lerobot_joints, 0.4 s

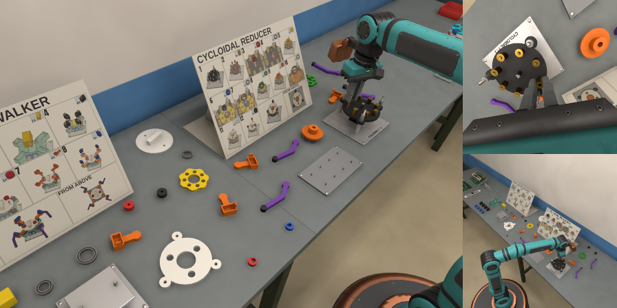R joints 3 -1 101 0 81 1, 640 -27 103, -1 0 -100, 6 100 0, 13. Base. Camera -38 772 741, 63 -36 -69, -43 -90 7
{"j1.pos": 2.7, "j2.pos": -1.5, "j3.pos": 101.1, "j4.pos": 0.1, "j5.pos": 80.5, "j6.pos": 0.9, "grip.pos": 12, "forward.pos": 0.0, "left.pos": 0.0, "turn_left.pos": 0.0}

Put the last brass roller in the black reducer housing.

{"j1.pos": 2.6, "j2.pos": -1.3, "j3.pos": 102.6, "j4.pos": 0.1, "j5.pos": 78.9, "j6.pos": 0.9, "grip.pos": 0, "forward.pos": -0.1, "left.pos": 0.1, "turn_left.pos": 0.0}
